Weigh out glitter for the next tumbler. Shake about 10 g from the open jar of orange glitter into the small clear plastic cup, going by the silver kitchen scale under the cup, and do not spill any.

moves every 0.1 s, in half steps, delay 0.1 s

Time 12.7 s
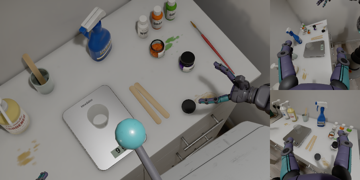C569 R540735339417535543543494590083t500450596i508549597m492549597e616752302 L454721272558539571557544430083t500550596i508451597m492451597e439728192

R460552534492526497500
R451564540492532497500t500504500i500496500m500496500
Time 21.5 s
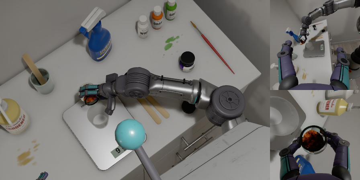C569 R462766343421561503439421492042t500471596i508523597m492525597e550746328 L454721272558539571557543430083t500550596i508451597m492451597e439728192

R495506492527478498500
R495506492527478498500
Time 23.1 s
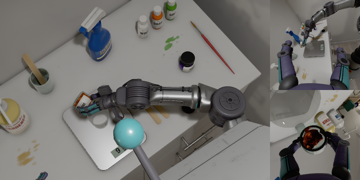C569 R461770337414551504467451419042t500471596i508523597m492525597e554749329 L454721272558539571557543430083t500550596i508451597m492451597e439728192

R484494507506496509500
R496498500506498509500e503512499
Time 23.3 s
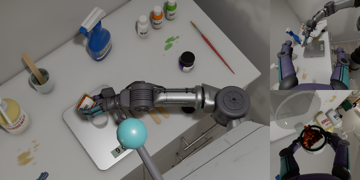C569 R460769338412548504470452418042t500471596i508523597m492525597e553750329 L454721272558539571557543430083t500550596i508451597m492451597e439728192

R519506488505498510500
R510500495505498510500
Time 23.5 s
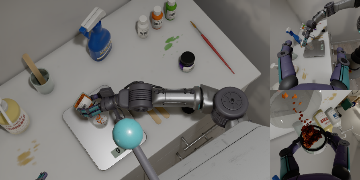C569 R462770337410544504473453416042t500471596i508523597m492525597e556751329 L454721272558539571557543430083t500550596i508451597m492451597e439728192

R487492506505498510500
R496498500506498509500
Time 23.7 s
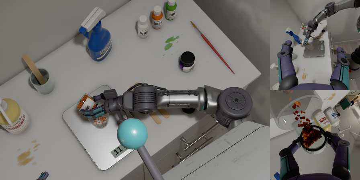C569 R460769337409541505475453415042t500471596i508523597m492525597e555752329 L454721272558539571557543430083t500550596i508451597m492451597e439728192

R519508488506498509500
R516504493503498507500
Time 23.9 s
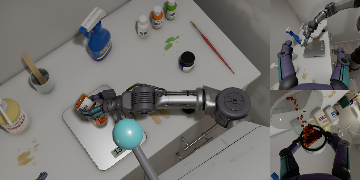C569 R462770336407538505477455414042t500471596i508523597m492525597e557753329 L454721272558539571557543430083t500550596i508451597m492451597e439728192

R496496502
R491494504
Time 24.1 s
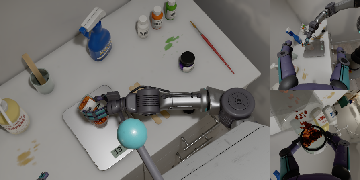C569 R462769336407536504478454414042t500471596i508523597m492525597e557753329 L454721272558539571557543430083t500550596i508451597m492451597e439728192

hold
R500498500
